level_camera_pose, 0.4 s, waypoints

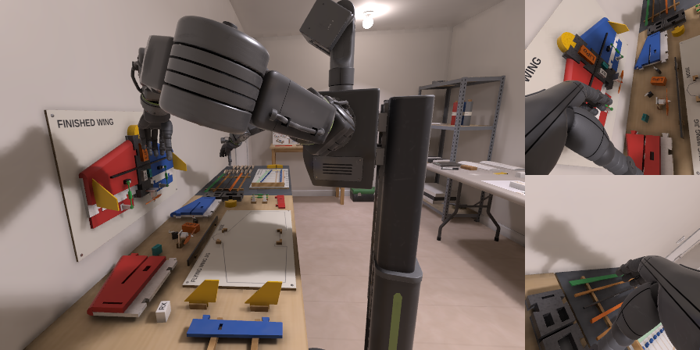R -189 211 1253, -20 97 17, -47 -25 85, 81, tips 13 -17 99, 18 96 100, 3 97 101, -11 97 98, -24 95 81. L -239 84 612, 0 100 0, 55 0 -84, 81, tips 13 10 103, 18 -89 104, 3 -90 105, -11 -90 102, -24 -88 86. Base. Camera 426, -1 23 97, 100 3 0
R453553563480597517453475585081t500500500i500500500m500500500r500500500l500500500 L440521403500600500555500416081t500500500i500500500m500500500r500500500l500500500 B500500500

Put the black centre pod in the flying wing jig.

R446584572498600505497495600081t499500500i500500499l500499500 L440521403500600500554500416081
